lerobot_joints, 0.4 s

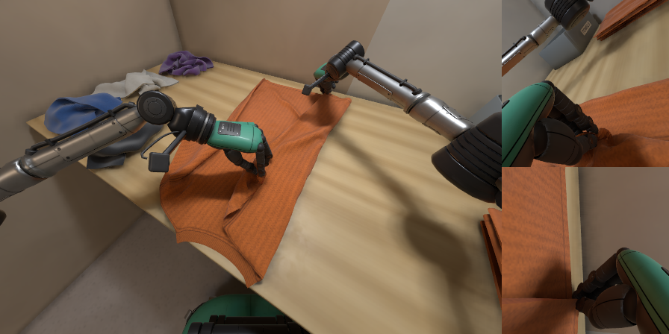R joints 96 28 -73 52 36 -52 5, 826 -284 31, 28 -51 -81, 93 34 11, 0, tips 14 45 123, 22 52 126, 5 45 124, -13 47 121, -27 49 109. L joints 77 48 -63 117 106 -52 -38, 443 -18 46, 0 -36 -93, 3 93 -36, 0, tips 15 -40 124, 22 -52 126, 2 -49 126, -12 -47 122, -27 -49 109. Torso joints 123. Base. Head 0 34. Camera 214 0 346, 62 0 -78, 0 -100 0
{"right_j1.pos": 95.7, "right_j2.pos": 27.6, "right_j3.pos": -72.9, "right_j4.pos": 52.0, "right_j5.pos": 36.1, "right_j6.pos": -51.6, "right_j7.pos": 5.4, "right_grip.pos": 0, "right_thumb_x.pos": 14.4, "right_thumb_y.pos": 44.8, "right_thumb_z.pos": 123.1, "right_index_x.pos": 22.5, "right_index_y.pos": 51.8, "right_index_z.pos": 126.2, "right_middle_x.pos": 4.9, "right_middle_y.pos": 44.6, "right_middle_z.pos": 124.0, "right_ring_x.pos": -12.7, "right_ring_y.pos": 46.6, "right_ring_z.pos": 121.2, "right_little_x.pos": -27.2, "right_little_y.pos": 49.0, "right_little_z.pos": 109.4, "left_j1.pos": 77.4, "left_j2.pos": 48.4, "left_j3.pos": -62.7, "left_j4.pos": 117.2, "left_j5.pos": 105.7, "left_j6.pos": -51.8, "left_j7.pos": -37.5, "left_grip.pos": 0, "left_thumb_x.pos": 14.8, "left_thumb_y.pos": -39.7, "left_thumb_z.pos": 124.1, "left_index_x.pos": 21.7, "left_index_y.pos": -51.6, "left_index_z.pos": 126.1, "left_middle_x.pos": 2.1, "left_middle_y.pos": -49.1, "left_middle_z.pos": 125.6, "left_ring_x.pos": -12.2, "left_ring_y.pos": -47.2, "left_ring_z.pos": 121.9, "left_little_x.pos": -27.4, "left_little_y.pos": -49.1, "left_little_z.pos": 109.3, "t1.pos": 122.7, "forward.pos": 0.0, "left.pos": 0.0, "turn_left.pos": 0.0, "pan.pos": 0.0, "tilt.pos": 34.5}

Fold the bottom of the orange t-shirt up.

{"right_j1.pos": 95.7, "right_j2.pos": 27.6, "right_j3.pos": -72.9, "right_j4.pos": 51.9, "right_j5.pos": 36.1, "right_j6.pos": -51.6, "right_j7.pos": 5.3, "right_grip.pos": 0, "right_thumb_x.pos": 21.3, "right_thumb_y.pos": 83.1, "right_thumb_z.pos": 98.0, "right_index_x.pos": 17.9, "right_index_y.pos": 24.9, "right_index_z.pos": 111.7, "right_middle_x.pos": 5.1, "right_middle_y.pos": 35.8, "right_middle_z.pos": 118.5, "right_ring_x.pos": -12.7, "right_ring_y.pos": 46.4, "right_ring_z.pos": 121.1, "right_little_x.pos": -27.6, "right_little_y.pos": 49.4, "right_little_z.pos": 109.4, "left_j1.pos": 78.4, "left_j2.pos": 47.1, "left_j3.pos": -63.8, "left_j4.pos": 117.8, "left_j5.pos": 103.4, "left_j6.pos": -51.8, "left_j7.pos": -34.5, "left_grip.pos": 0, "left_thumb_x.pos": 21.7, "left_thumb_y.pos": -81.0, "left_thumb_z.pos": 98.9, "left_index_x.pos": 18.1, "left_index_y.pos": -24.5, "left_index_z.pos": 112.0, "left_middle_x.pos": 5.6, "left_middle_y.pos": -36.3, "left_middle_z.pos": 118.2, "left_ring_x.pos": -12.1, "left_ring_y.pos": -47.4, "left_ring_z.pos": 121.9, "left_little_x.pos": -27.4, "left_little_y.pos": -49.8, "left_little_z.pos": 109.3, "t1.pos": 122.8, "forward.pos": 0.0, "left.pos": -0.2, "turn_left.pos": 0.0, "pan.pos": -0.1, "tilt.pos": 34.4}
